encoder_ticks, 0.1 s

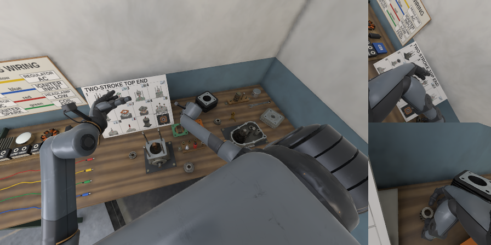R joints 6 16 -16 75 -12 -47 91, 603 -299 13, 31 32 -90, 58 -81 -9, 18, tips 17 22 107, 26 71 108, 6 44 74, -13 40 66. L joints 2 16 -12 119 -147 47 -88, 549 0 356, 37 -92 -10, -83 -38 40, 96, tips 17 13 122, 29 -106 123, 6 -107 125, -18 -107 121. Torso joints 776. Base. Camera 112 -34 738, 48 -27 -83, -48 -88 0
2119,2232,1869,2902,1913,1517,3088,18,17,22,107,26,71,108,6,44,74,-13,40,66,2075,2226,1910,3403,373,2584,1042,96,17,13,122,29,-106,123,6,-107,125,-18,-107,121,776,0,0,2048

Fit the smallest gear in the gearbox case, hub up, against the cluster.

2127,2222,1869,2881,1898,1524,3103,14,17,24,108,26,66,109,6,44,74,-13,40,67,2075,2226,1910,3403,373,2583,1041,96,17,13,122,29,-106,124,6,-107,125,-18,-107,121,776,0,0,2048
